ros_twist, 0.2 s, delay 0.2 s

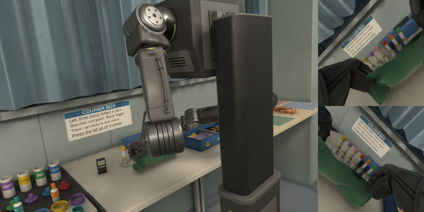R 349 -90 83, 32 0 -95, 95 0 32, 0, tips 15 37 101, 17 50 105, 3 49 104, -11 46 102, -23 47 92. L 357 94 68, 32 -1 -95, -95 1 -32, 0, tips 15 -38 102, 19 -50 106, 4 -47 105, -11 -43 103, -23 -45 92. Base. Camera -464 632 473, 76 -63 -19, -65 -75 -10

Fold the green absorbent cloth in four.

right_twist: {linear: {x: -0.078, y: 0.002, z: -0.050}, angular: {x: 0.03, y: -0.12, z: 0.04}}
right_gripper: {position: 0.000}
right_thumb: {thumb_x: 0.000, thumb_y: 0.000, thumb_z: 0.000}
right_index: {index_x: 0.000, index_y: 0.000, index_z: 0.000}
right_middle: {middle_x: 0.000, middle_y: 0.000, middle_z: 0.000}
right_ring: {ring_x: 0.000, ring_y: 0.000, ring_z: 0.000}
right_little: {little_x: 0.000, little_y: 0.000, little_z: 0.000}
left_twist: {linear: {x: -0.063, y: 0.000, z: -0.042}, angular: {x: 0.00, y: -0.13, z: -0.04}}
left_gripper: {position: 0.000}
left_thumb: {thumb_x: 0.000, thumb_y: 0.000, thumb_z: 0.000}
left_index: {index_x: 0.000, index_y: 0.000, index_z: 0.000}
left_middle: {middle_x: 0.000, middle_y: 0.000, middle_z: 0.000}
left_ring: {ring_x: 0.000, ring_y: 0.000, ring_z: 0.000}
left_little: {little_x: 0.000, little_y: 0.000, little_z: 0.000}
cmd_vel: {linear: {x: 0.000, y: 0.000}, angular: {z: 0.00}}
